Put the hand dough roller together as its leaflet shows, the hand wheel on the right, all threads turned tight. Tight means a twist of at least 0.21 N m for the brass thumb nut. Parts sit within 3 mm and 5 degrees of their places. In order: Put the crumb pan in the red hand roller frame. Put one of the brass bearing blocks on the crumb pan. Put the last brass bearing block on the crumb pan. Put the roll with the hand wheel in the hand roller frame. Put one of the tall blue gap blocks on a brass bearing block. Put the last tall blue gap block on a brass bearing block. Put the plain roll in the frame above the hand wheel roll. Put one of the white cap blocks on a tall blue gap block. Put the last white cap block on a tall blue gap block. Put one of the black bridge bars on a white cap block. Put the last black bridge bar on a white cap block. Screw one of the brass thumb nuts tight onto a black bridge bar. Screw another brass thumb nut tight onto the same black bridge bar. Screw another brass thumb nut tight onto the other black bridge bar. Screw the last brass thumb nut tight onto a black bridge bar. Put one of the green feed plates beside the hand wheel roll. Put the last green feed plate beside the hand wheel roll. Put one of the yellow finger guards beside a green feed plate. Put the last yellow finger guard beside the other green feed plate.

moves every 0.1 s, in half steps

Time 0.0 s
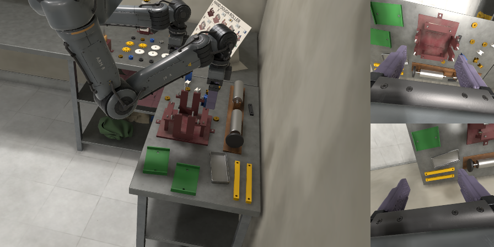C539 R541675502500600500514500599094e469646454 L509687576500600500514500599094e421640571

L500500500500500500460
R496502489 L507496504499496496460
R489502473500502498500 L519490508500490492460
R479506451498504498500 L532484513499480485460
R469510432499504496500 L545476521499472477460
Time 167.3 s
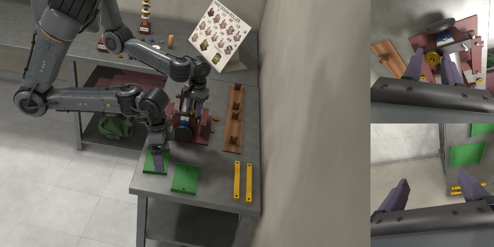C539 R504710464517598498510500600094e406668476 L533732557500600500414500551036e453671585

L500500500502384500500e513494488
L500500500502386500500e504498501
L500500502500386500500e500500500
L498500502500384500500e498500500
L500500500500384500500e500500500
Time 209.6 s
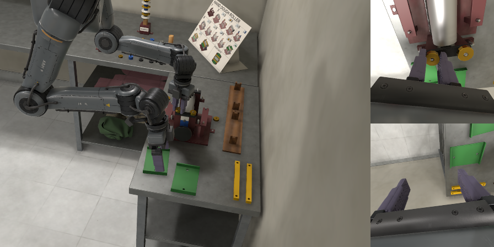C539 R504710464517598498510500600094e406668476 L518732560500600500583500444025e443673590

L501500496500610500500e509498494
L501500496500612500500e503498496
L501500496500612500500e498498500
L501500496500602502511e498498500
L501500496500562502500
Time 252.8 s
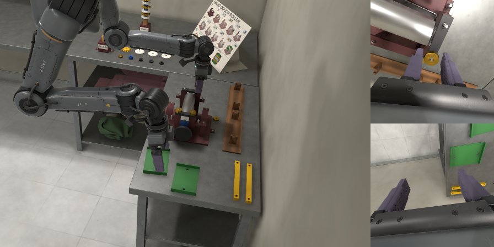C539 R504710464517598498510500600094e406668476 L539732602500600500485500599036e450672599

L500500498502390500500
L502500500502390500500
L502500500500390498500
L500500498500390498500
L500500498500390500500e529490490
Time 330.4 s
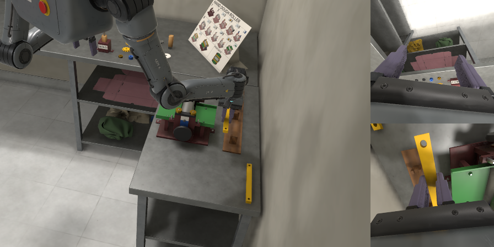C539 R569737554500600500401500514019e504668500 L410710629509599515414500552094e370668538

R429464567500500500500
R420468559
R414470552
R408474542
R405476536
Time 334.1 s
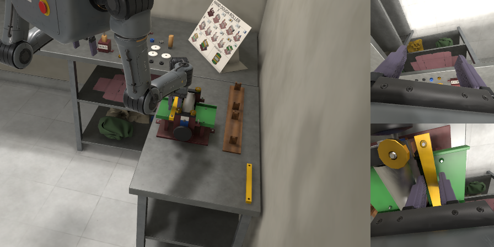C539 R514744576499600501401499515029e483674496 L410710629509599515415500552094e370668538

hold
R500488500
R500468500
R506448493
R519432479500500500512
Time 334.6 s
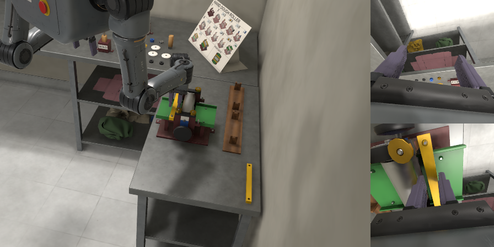C539 R514739576499600501401499515026e479675497 L410710629509599514414500552094e370668538

R537436459
R555454440
R568474426
R571490421
R571500421
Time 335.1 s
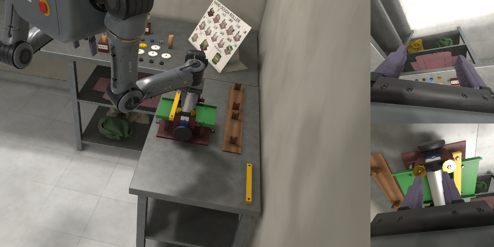C539 R530726559499600501401499515038e469674499 L410710629509599514415500552094e370668538

R571508423
R573512423
R573516423
R571520423
R571524423
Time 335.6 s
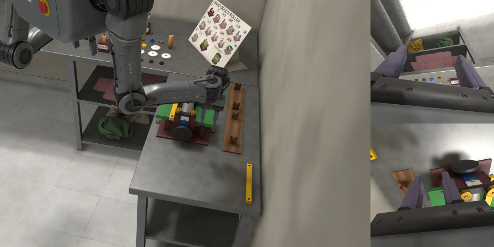C539 R549730537499600501401499515038e475675497 L410710629509599514415500552094e370668538

R571528425
R568530426498500498500
R566532426
R568534426
R568538426
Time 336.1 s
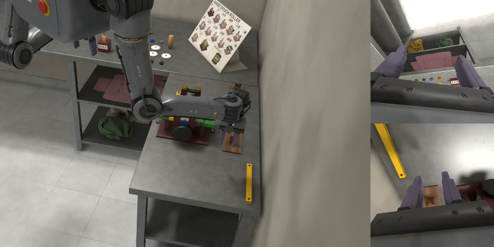C539 R569739517500600500401499515038e490674488 L410710629509599514415500552094e370668538

R566540428
R563546429
R563550433
R558554438
R550558447
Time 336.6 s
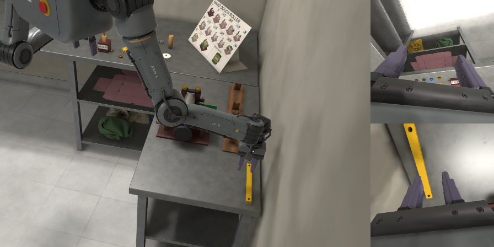C539 R586752498499600500401499515038e509667476 L410710629509599514415500552094e370668538

R532556464
R516546483
R503530496
hold
hold
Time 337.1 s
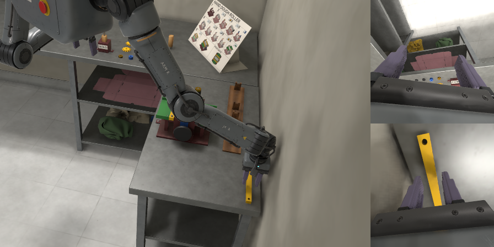C539 R591762493500600500401500515038e518662476 L410710629509599515415500552094e370668538

R500502500
R500516500
R502528502
R502530502498500500500
R502528500
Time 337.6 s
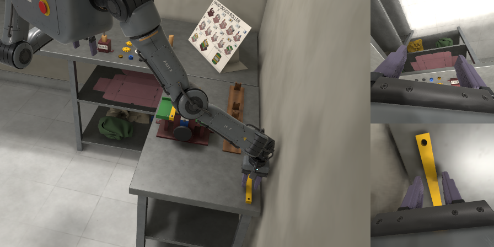C539 R591767493500600500401500515038e521660478 L410710629509599515415500552094e370668538

R500518500
hold
hold
R498500500500500500462
hold
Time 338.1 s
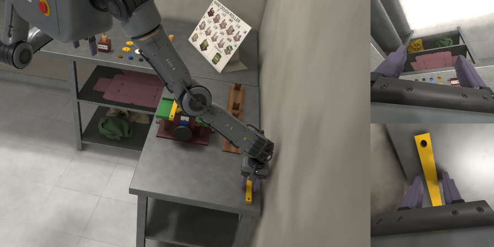C539 R591769493500600499401500515038e523659480 L410710629509599515415500552094e370668538

R500500500
hold
hold
hold
hold
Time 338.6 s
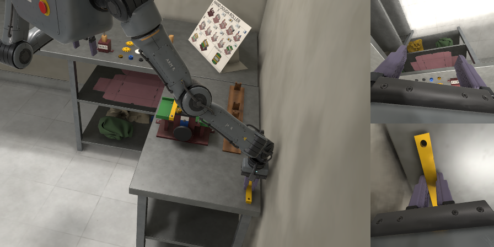C539 R591769493500600499401500515019e523659480 L410710629509599514415500552094e370668538

hold
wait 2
R500482500
R500462500
R500448500
R500438500
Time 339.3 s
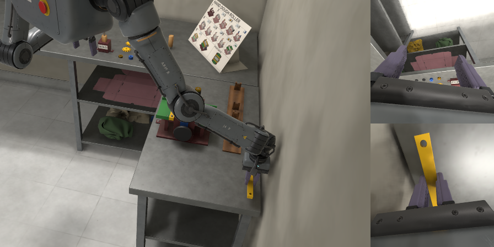C539 R591761493500600499401500515019e518662476 L410710629509599514414500552094e370668538

R500434500
R500434500
R500436500
R502436500
R497436504
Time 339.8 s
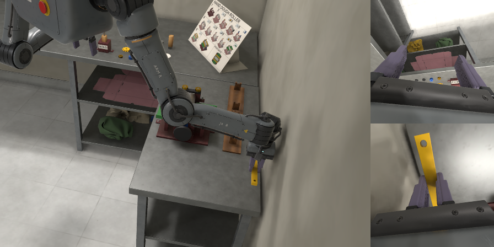C539 R591742493500600499401500515019e511665475 L410710629509599514414500552094e370668538

R493438513
R475454542
R457470571
R445484587
R447488589
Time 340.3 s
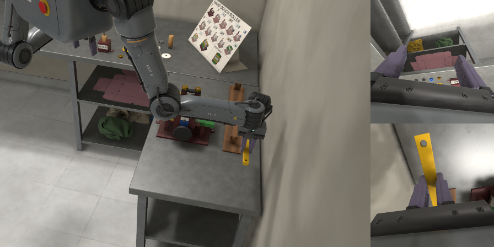C539 R582733506500600499401500515019e503670487 L410710629509599515414500552094e370668538

R447490587
R447492589502500500500
R445494591
R445496589
R445498589
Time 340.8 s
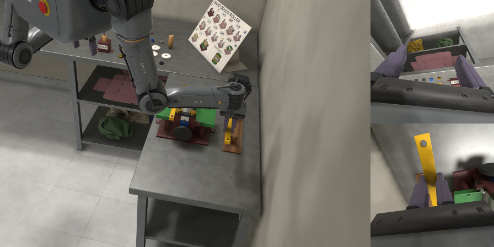C539 R566730533500600500401500515019e492673497 L410710629509599515414500552094e370668538

R445498587
R447500589
R447502589
R447504589
R447506587
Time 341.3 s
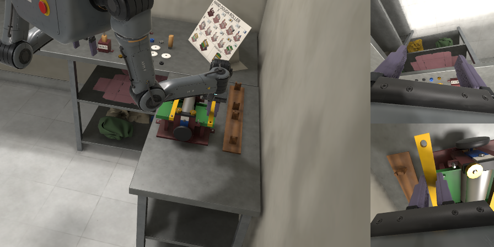C539 R551731558500600500401500515019e488673501 L410710629509599515414500552094e370668538

R451508582
R457514573
R470520549
R482522527
R494514509
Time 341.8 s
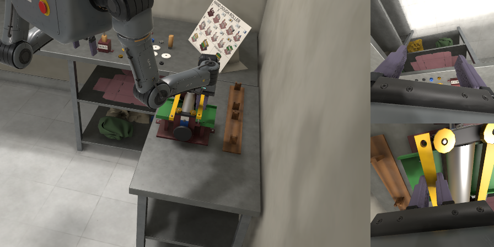C539 R542736572500600500401500515019e491672503 L410710629509599514415500552094e370668538

R500504502
hold
hold
R500502500
R500506500
R500510502500498502500
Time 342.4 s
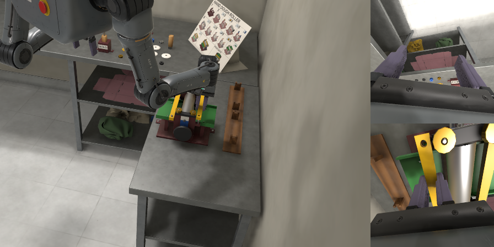C539 R542737572500600500401500515019e492672503 L410710629509599515414500552094e370668538

R502510502
R502510502
R500510500
R500510500
R500510500
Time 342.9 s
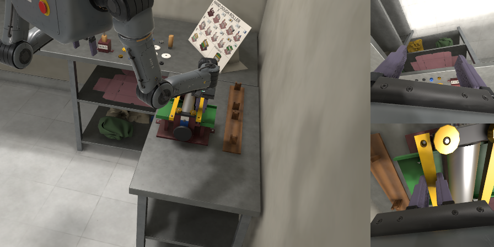C539 R542740572499600500401499514019e493671502 L410710629509599514415500552094e370668538

R500512500
R500512500
R500510502
R500510502
R500508500
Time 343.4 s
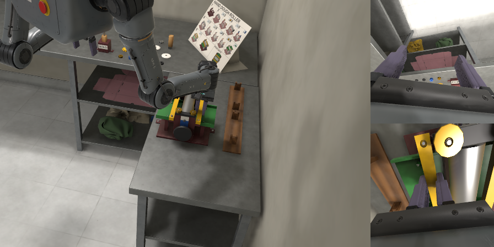C539 R542743572499600500401499514019e495671502 L410710629509599514415500552094e370668538

R500506500
hold
hold
R500502500500500500510
R500502500500500500507
hold
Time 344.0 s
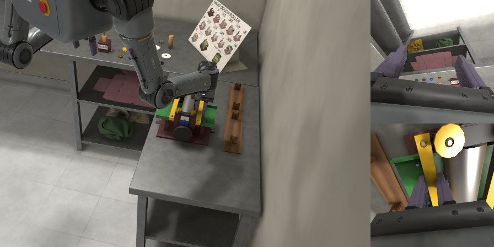C539 R542744572499600500401499514028e495671502 L410710629509599515415500552094e370668538

hold
R500498500
R500482500
R498466500
R482448496506506499500
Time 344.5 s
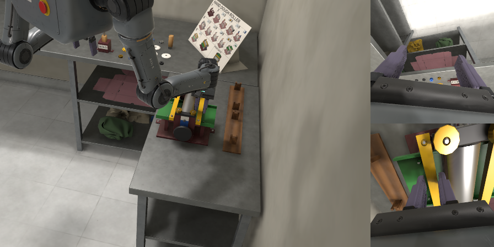C539 R542740572499600500401499514026e493671502 L410710629509599514414500552094e370668538

R464434488511512498540
R445432479513518497540
R436432475517522495540
R432432472520522494540
R431434469520524494540
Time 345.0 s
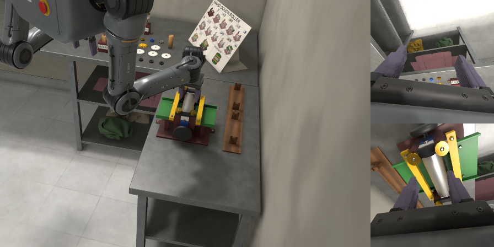C539 R526719566506599516405500533063e468675496 L410710629509599514415500552094e370668538

R428436471520524492538
R428438471520524492500
R434442472518524491500
R439446477516522491500e523488386
R451458482514516493500
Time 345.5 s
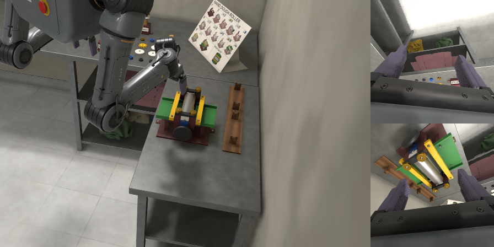C539 R508703558519593530415501552094e458672470 L410710628509599514415500552094e370668538

R466474489509510496500
R481490494504506499500
hold
R498500502
hold
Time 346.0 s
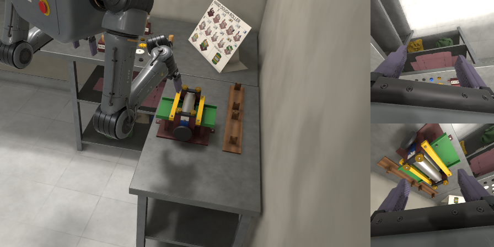C539 R505701557522592532417500556094e467670460 L410710629509599514414500552094e370668538

hold
hold
hold
hold
hold
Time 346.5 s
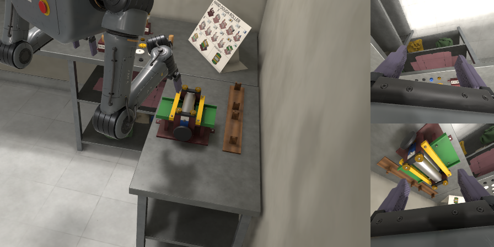C539 R505701557522592532417500556094e467670460 L410710629509599515415500552094e370668538

hold
hold
hold
hold
hold
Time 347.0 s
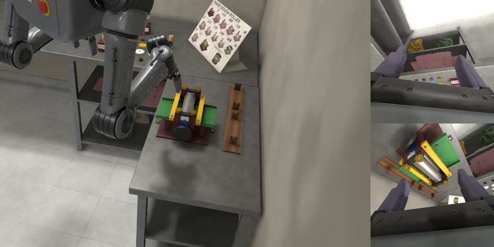C539 R505701557522592532417500556094e467670460 L410710629509599514415500552094e370668538

done
